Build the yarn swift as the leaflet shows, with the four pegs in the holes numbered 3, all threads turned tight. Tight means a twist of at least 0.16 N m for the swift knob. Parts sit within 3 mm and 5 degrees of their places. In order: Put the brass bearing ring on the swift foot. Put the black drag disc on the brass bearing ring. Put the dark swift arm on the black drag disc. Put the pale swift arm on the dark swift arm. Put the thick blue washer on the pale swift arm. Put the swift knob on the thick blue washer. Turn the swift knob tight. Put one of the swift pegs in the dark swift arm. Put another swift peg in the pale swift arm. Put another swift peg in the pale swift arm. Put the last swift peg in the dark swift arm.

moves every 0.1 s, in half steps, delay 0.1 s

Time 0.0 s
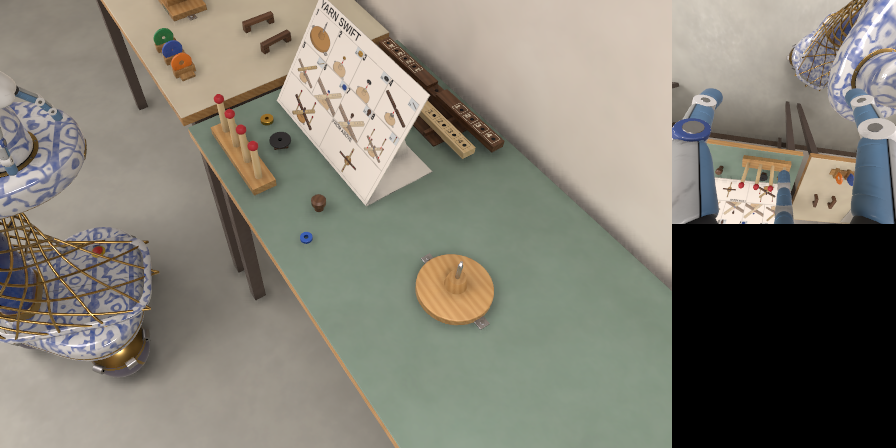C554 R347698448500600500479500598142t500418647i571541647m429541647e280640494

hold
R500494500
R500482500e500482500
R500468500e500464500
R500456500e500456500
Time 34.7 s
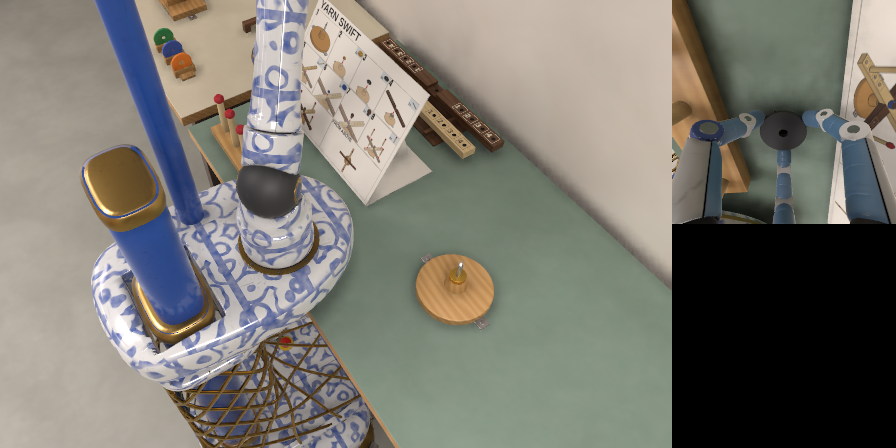C554 R459768511500600500600500492050t500467647i528516647m471517647e476637472

Rt500506498i491495496m508495497
Rt500511497i486492494m513492495
Rt500511497i486492495m514492495
Rt500511497
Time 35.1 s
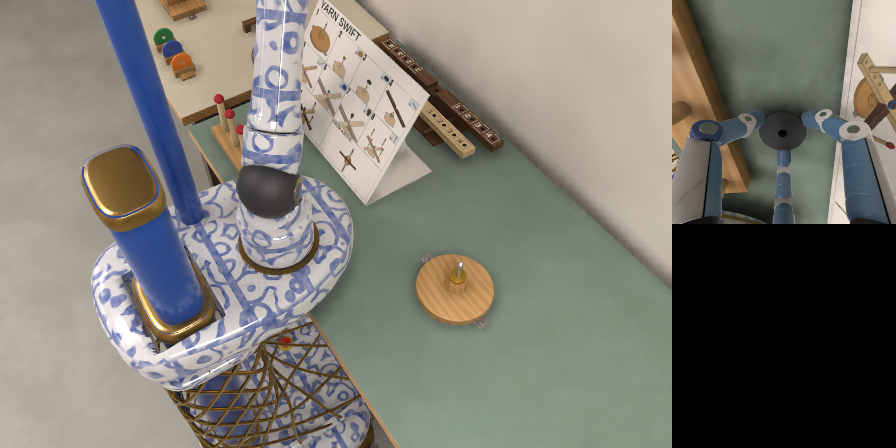C554 R459768511500600500600500492048t500467646i526515646m472516646e476637472

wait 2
R500482500
R500462500
R503440497
R507422496
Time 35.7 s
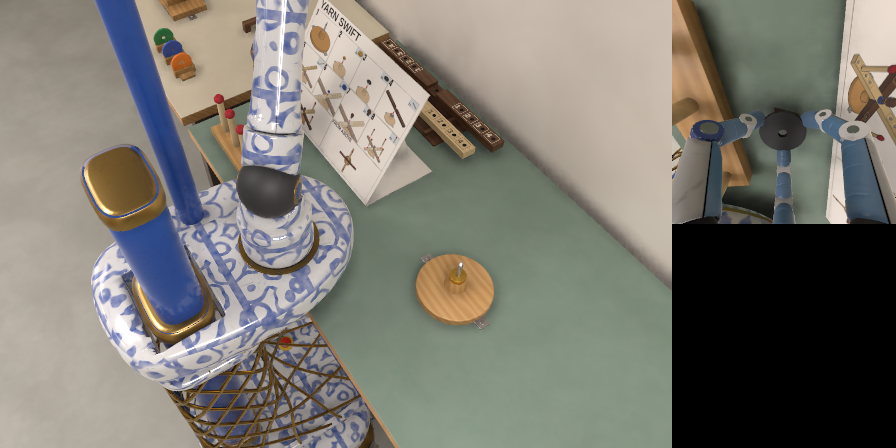C554 R459762511500600500600500492047t500468646i526515646m472516646e477632466

R520410489
R535408482
R555422470
R571440460
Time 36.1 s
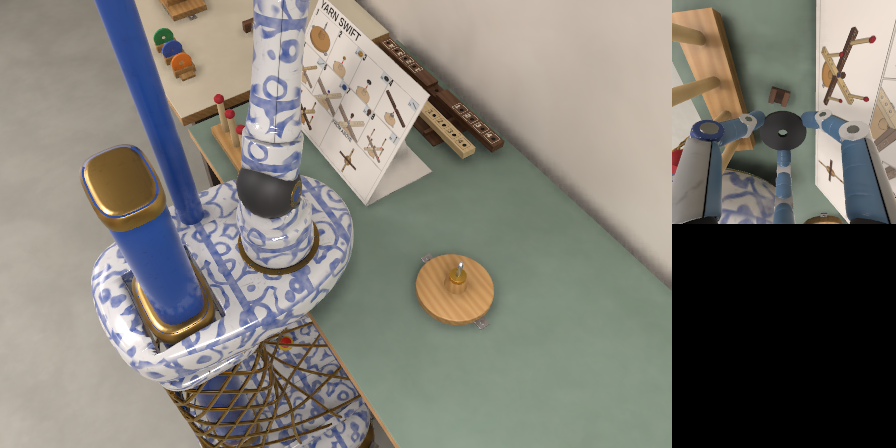C554 R463745509500600501600500492047t500468646i526515646m472516646e478625453

R582460455
R587476450498500500500
R588486444
R587488438i488492496
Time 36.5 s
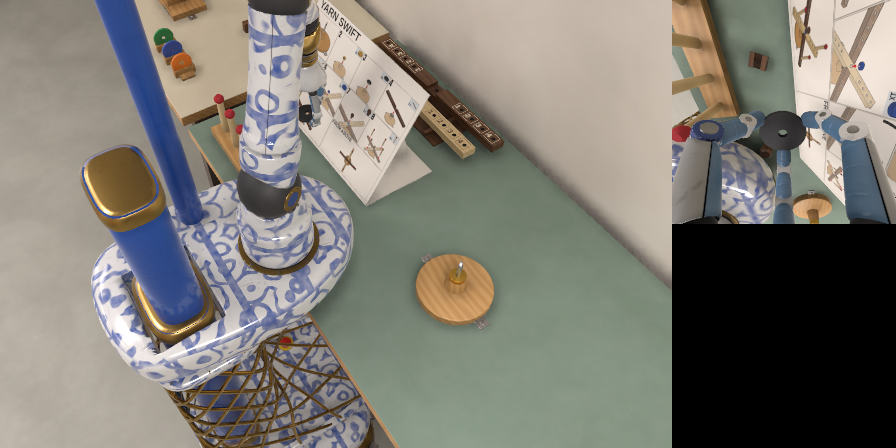C554 R481735500500600501600500492047t500468646i526515646m472516646e478619438

R582490433
R577490430
R574490424
R570490419
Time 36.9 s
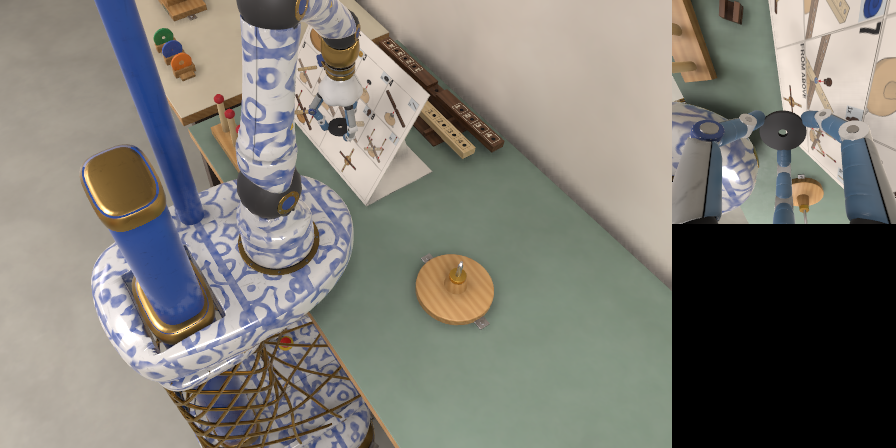C554 R501733484500600500600500492047t500468646i527515646m473516646e475617427

R566490416
R561490415
R559490413
R556490412
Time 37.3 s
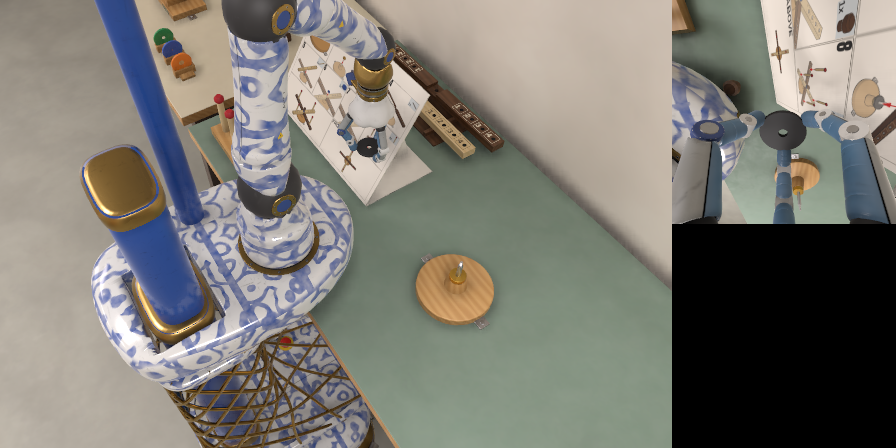C554 R514731468500600501600500492047t500468646i527515646m473516646e472616423

R556490412
R558490411
R558490411
R558490411
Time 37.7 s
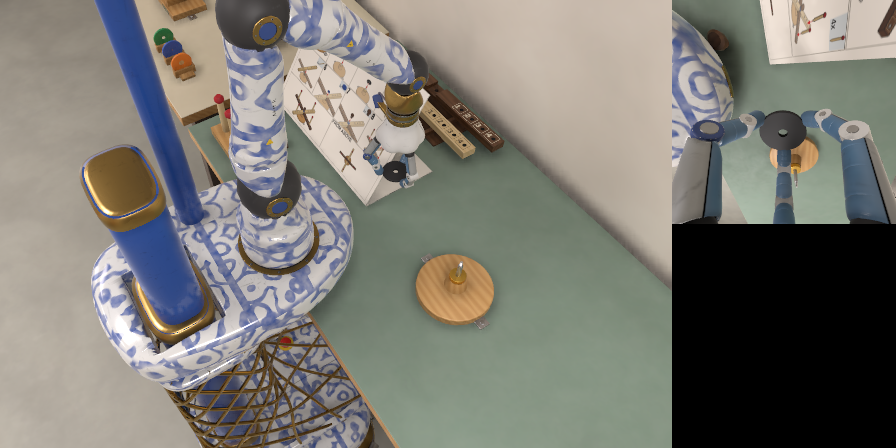C554 R527729449500600501600500492047t500468646i527515646m473516646e471616419

R558492411
R560492411500500498500
R558492411
R558492411
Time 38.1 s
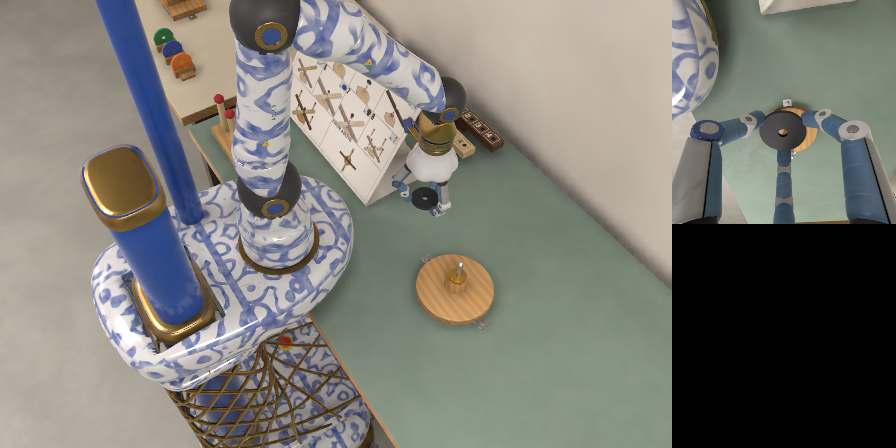C554 R540727430500600501600500492047t500468646i527515646m473516646e476616418

R557496414
R552502421
R537508443
R521512467
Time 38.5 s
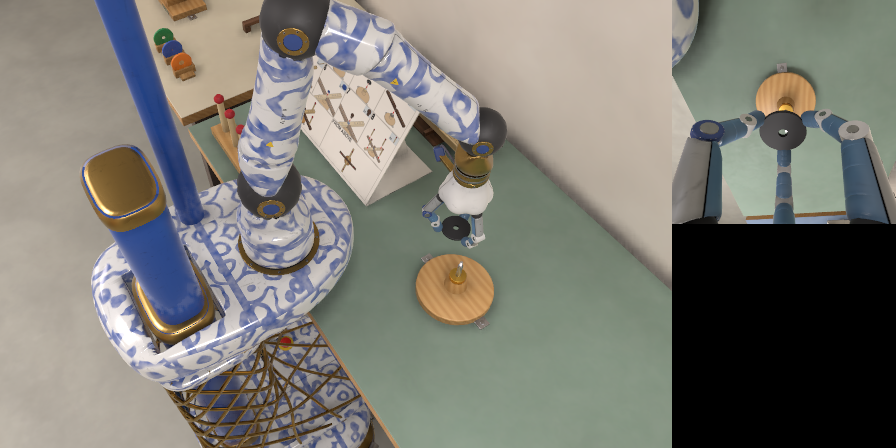C554 R553726411500600501600500493047t500468646i527515646m473516646e486618417

R511508485m512492495
R505504495
hold
hold
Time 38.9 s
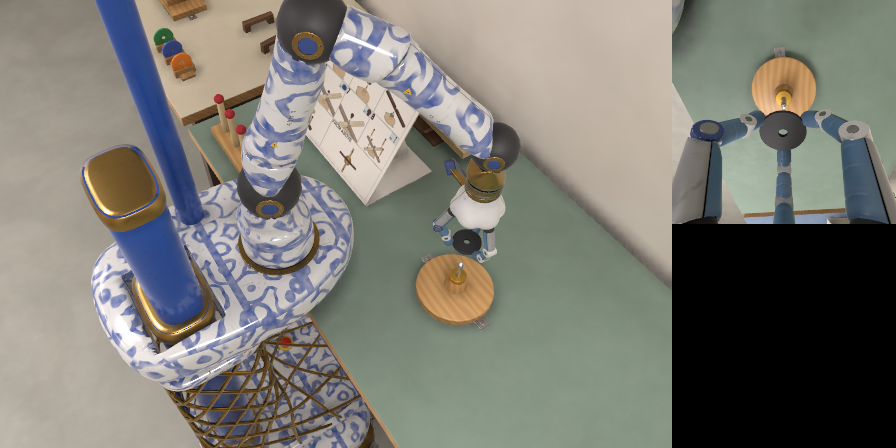C554 R556727407500600501600500493047t500467646i527515646m473516646e490619417

hold
hold
hold
R500518500
R500538500498500502500
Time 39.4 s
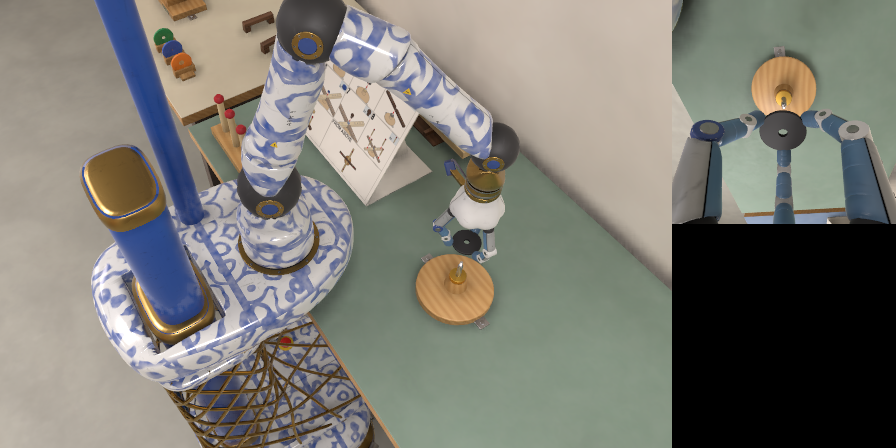C554 R556728407501600500600499492047t500467646i527515646m473516646e490619417

R500558502
R500570502498500500500
R500558500498500500500
R500542500
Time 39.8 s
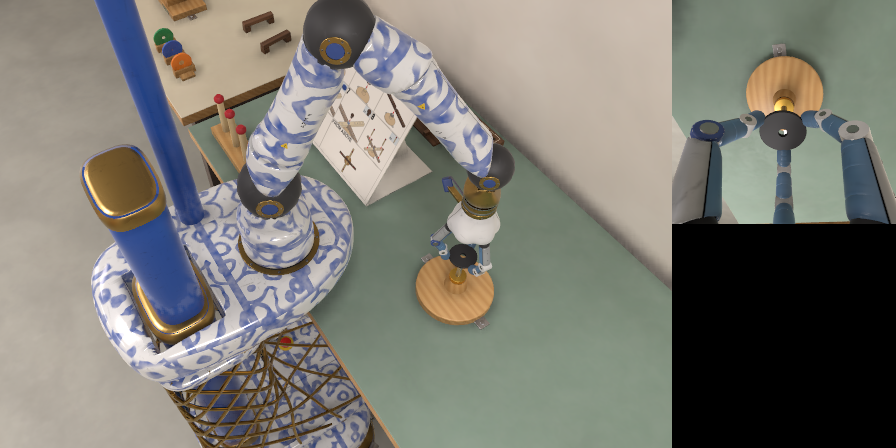C554 R556741407499600499600501492047t500467646i527515646m473516646e499622417

R498530500
R498524500e515508493
R500522500
R500522498
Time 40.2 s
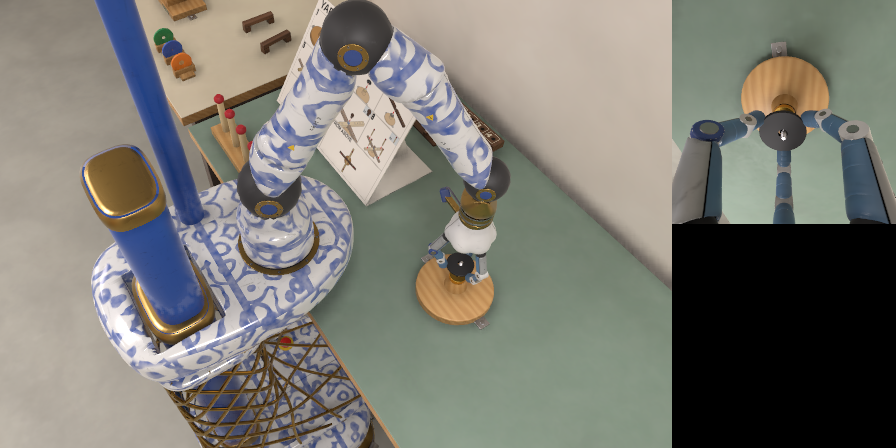C554 R556749407499600499600501492038t500470646i519510644m475516645e505625417

R500524502t500511496i492496497m511490496
R500524502t500507498i494497498m508495498
R500522498t500505500i495498499
R500520498t500504500i496498499m505499499
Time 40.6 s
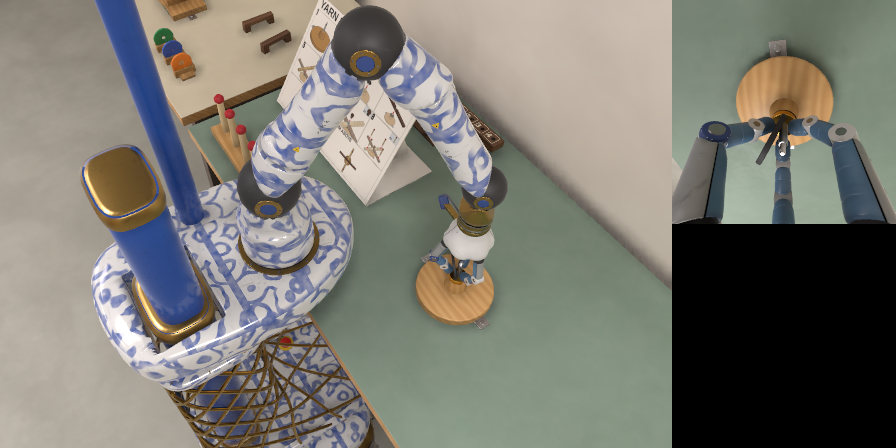C554 R556754407499600499600501493015t500481642i511506641m487507641e509627416

Rt500495504i506504505m495504505
R498502500t500497504i509506506m495503506
Rm496503505
R502502500t500502501m497501504
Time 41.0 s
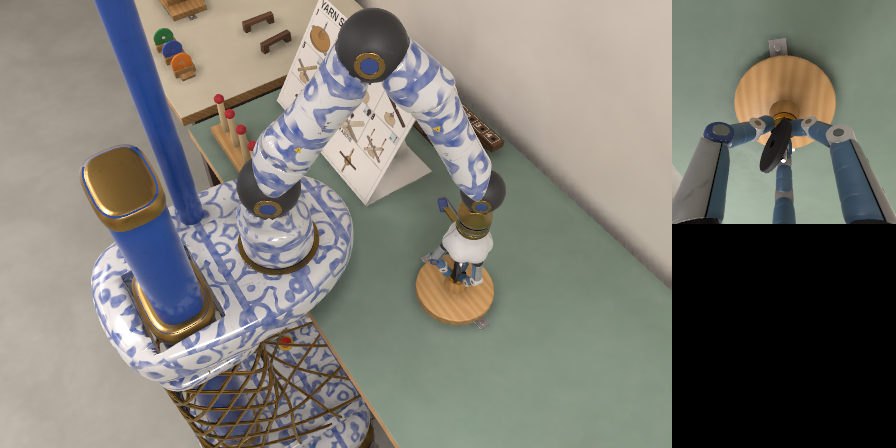C554 R556755407499600499600501492017t500479646i511507643m488507643e509627416

Rt500505500m498500503
Rt500505500i507504503m499500503
Rt500505500m500500503
Rt500505500m500500502
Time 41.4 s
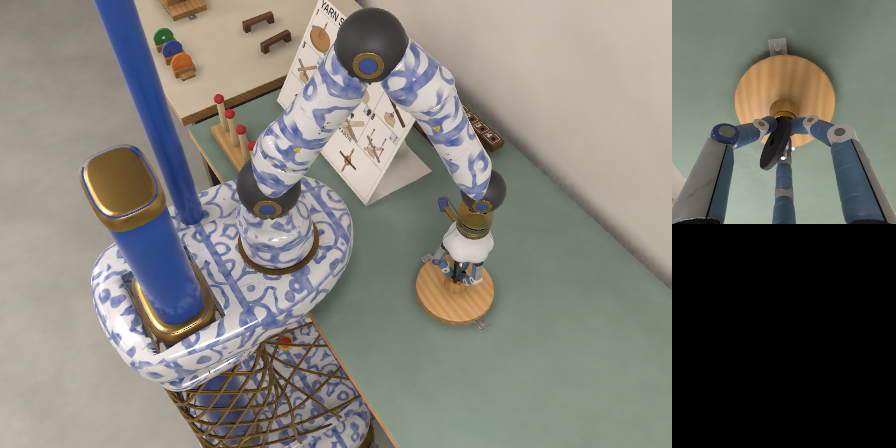C554 R556754407499600499600501492015t500483647i515509645m490506645e509627416

R500506502t500500499m501499502
Rt500500499m502498501
R500506502
R498502502m502499501
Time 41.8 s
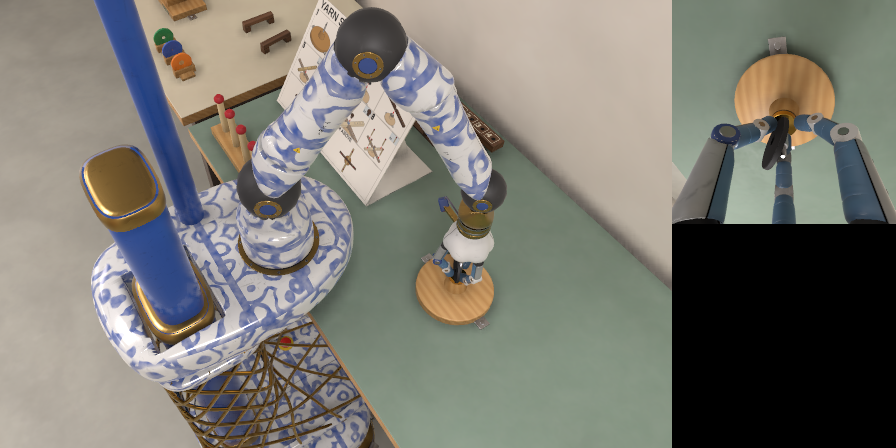C554 R557754407499600499600501492018t500482647i519511646m491505645e509627416

R498498502t500504498i496498498m501499499
R498494502t500507497i492495496m506497496
R500490502t500508496i490494495m509495494
R500486500t500506498i494496498m508495495
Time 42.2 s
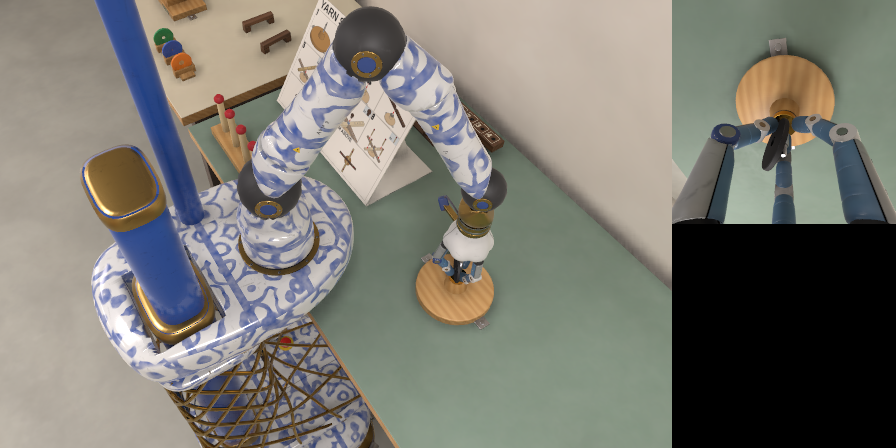C554 R556753407499600499600501492013t500484646i515509644m491505646e508627416

R502486502
R502486502t500504498i500500501m507496496
R502488502t500504498m507497496
hold
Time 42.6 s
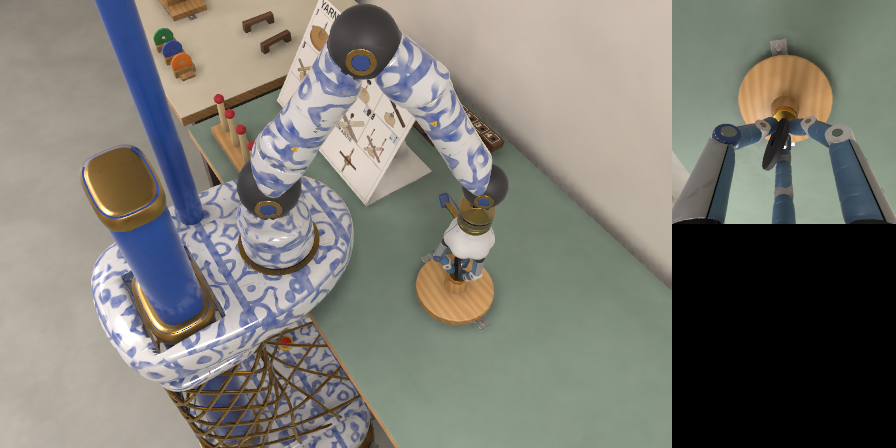C554 R556751407499600499600501492010t500484646i512507644m491505645e507626416

Rm506497497
R502496502t500504499
Rm506498497
Rm507497497
Rt500505498
hold
Rm507497496
hold
hold
hold
hold
hold
Rm507498496
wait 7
Rm508497497
hold
hold
Rm508498496
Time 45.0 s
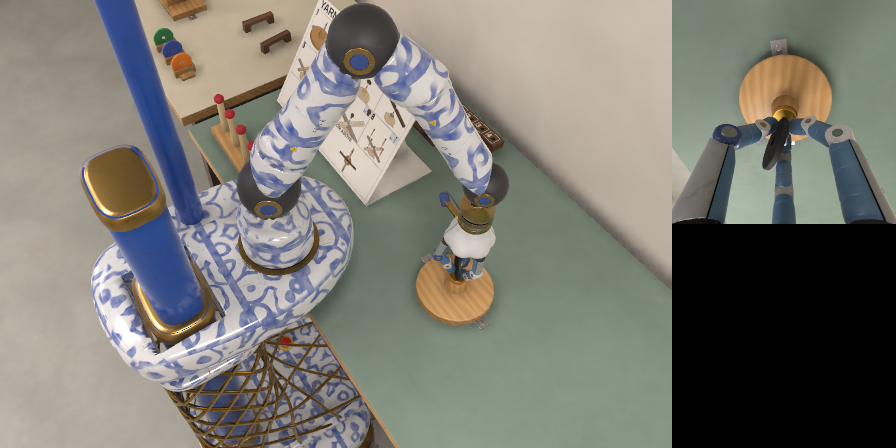C554 R556750407499600499600501492010t500484647i512507644m492505646e506625416

hold
hold
hold
Rm508497496
hold
Ri499500500
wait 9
R501494504
R501490504t500508497i496497498m511495493
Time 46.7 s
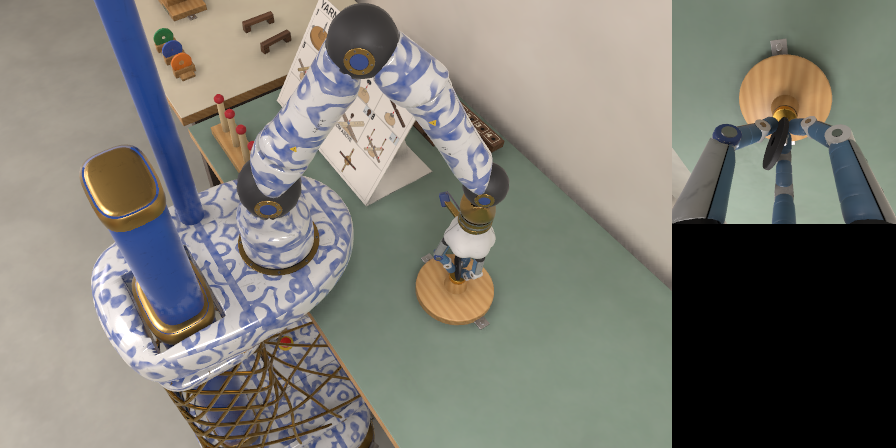C554 R556750407499600499600501492010t500484647i512507644m492505646e506625416

R502488502t500509497i494496497m513494492
R502488502i494496497m515493491
R502488502t500509496i494497497m514493491
R503488503
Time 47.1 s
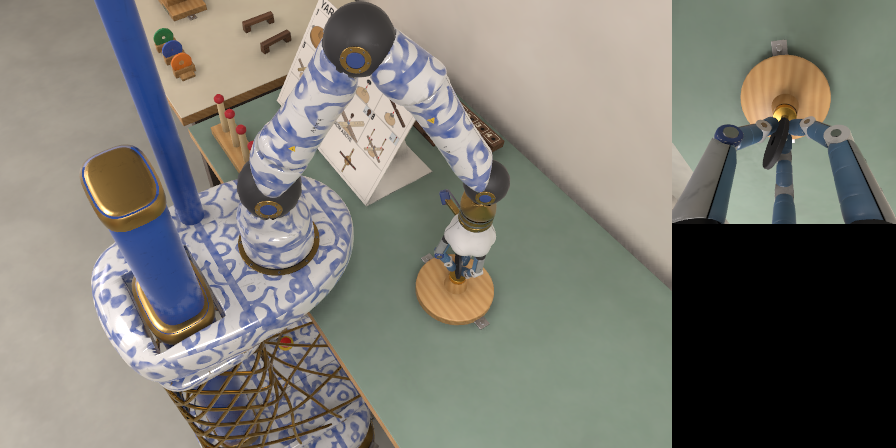C554 R556748407499600499600501492009t500485647i511506644m492505646e505625416

R503490503
R503490503i495497497
Rm514492491
R501494504i498498499m512493493
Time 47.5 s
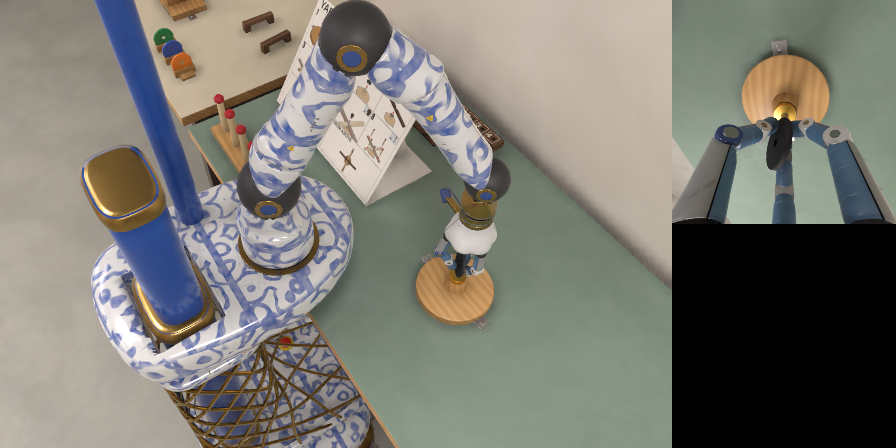C554 R556747407499600499600501492006t500485647i509506643m494504645e504624417

R503494503m511493493
R503492503
R503492503i497498498
R503492503
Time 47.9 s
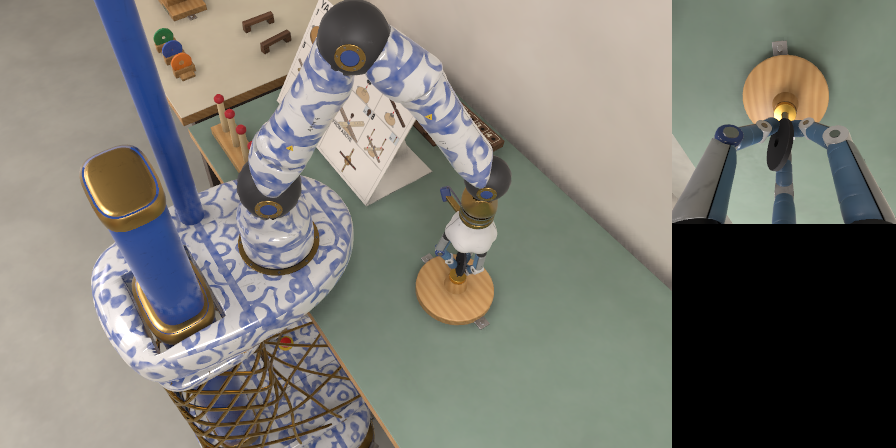C554 R556746407499600499600501492006t500486646i509506643m494504645e503624417

R503492503
hold
hold
hold
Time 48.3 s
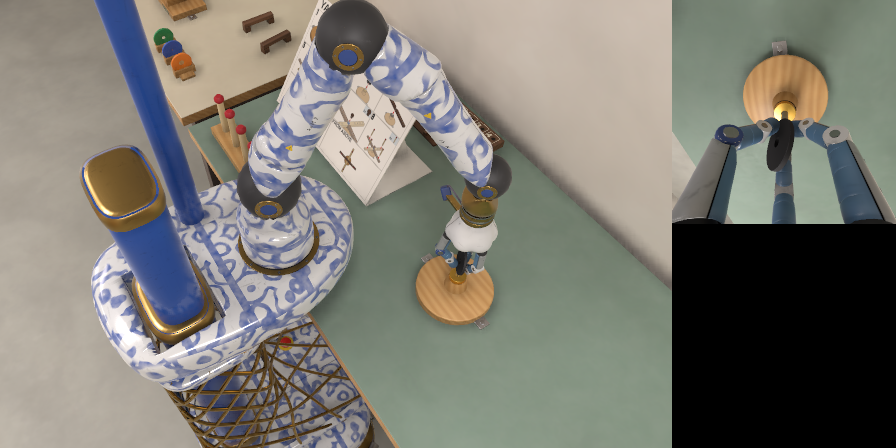C554 R556745407499600499600501492005t500486646i509506643m494504645e502624417

hold
R500496502
R500494502
R503492503
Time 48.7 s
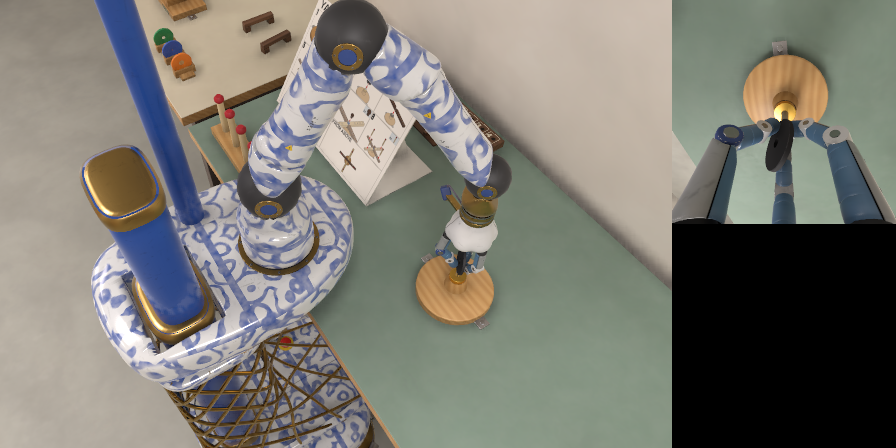C554 R556745407499600499600501492005t500486646i509506643m494504645e502624417

R503492503
R501492504
R501492504i500499500m511493492
R503492503i498498499m508493494
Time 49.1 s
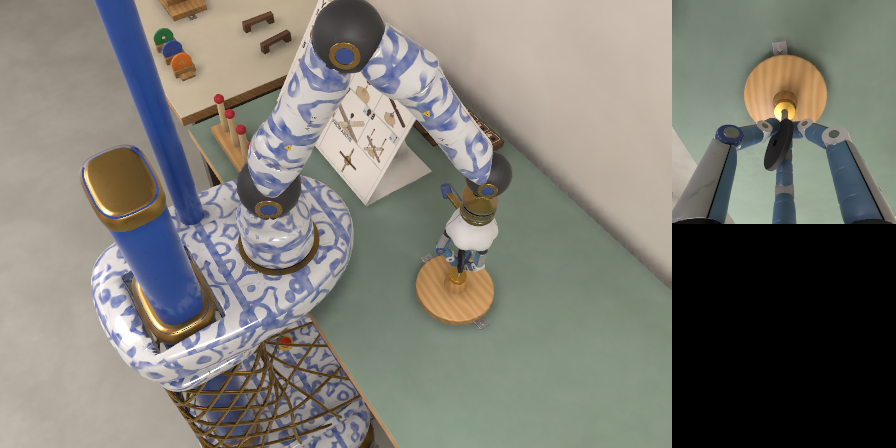C554 R556744407499600499600501492002t500487646i507505642m496504644e501623417

R502492502t499509496m508493494
R502488502
R500484502
R500484500
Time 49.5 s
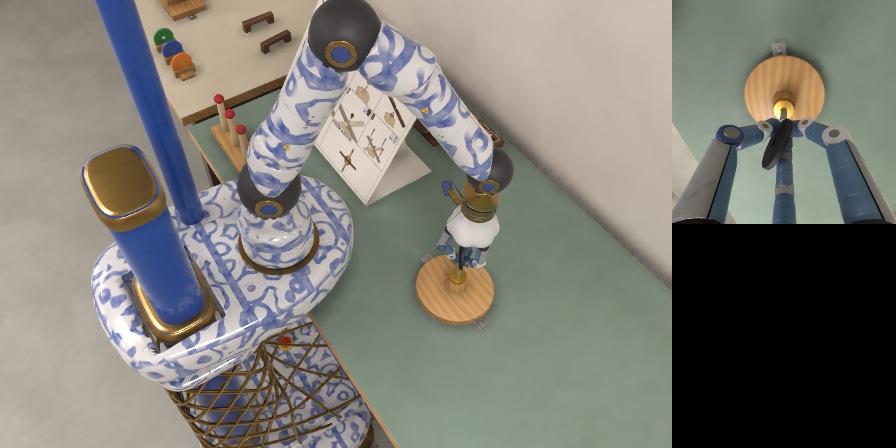C554 R557742407499600499600501492002t500487646i508504642m496503644e500623417

R500484500
R500490500
R500496500i496498498m507492494
hold
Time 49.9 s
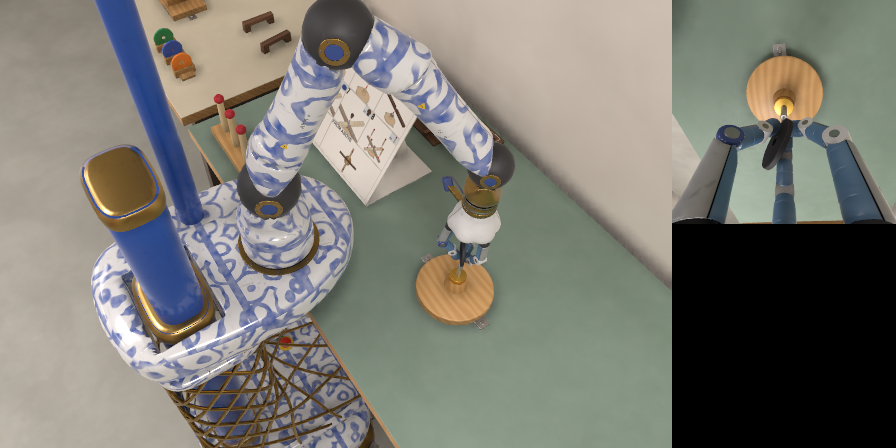C554 R556739407499600499600501492002t500487646i508505642m497503644e498622417

hold
hold
R512496499
R528492498
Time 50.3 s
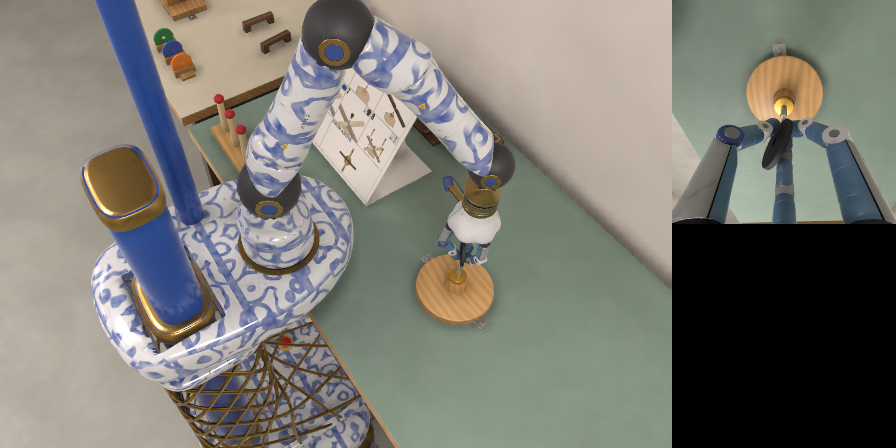C554 R557739407499600499600501492002t500487646i508505642m496503644e498622417

R546492496500500502500
R558494495501500506500
R567496496502500508500m506491495
R571498495502500510500
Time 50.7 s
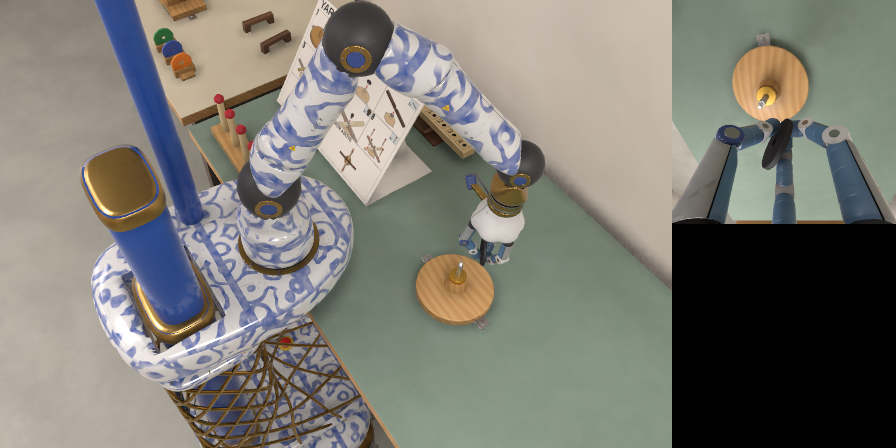C554 R568737406496600499600504492002t500487646i508505642m496503644e505625417

R572500494502500510500
R572504494500500510500
R569514495500500510500
R565526496502500510500
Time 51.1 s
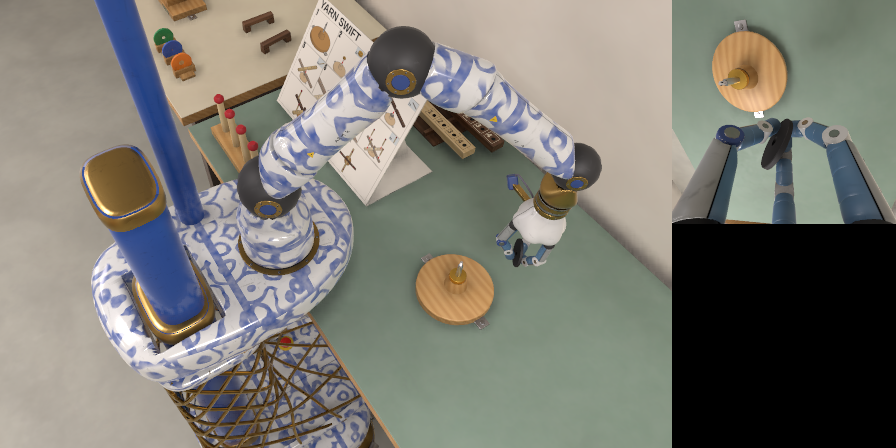C554 R583738406487599500599513493002t500487646i508504642m496503644e520634416

R556542496502500510500
R544554496502500510500
R530562497502500510500
R520566498502500510500
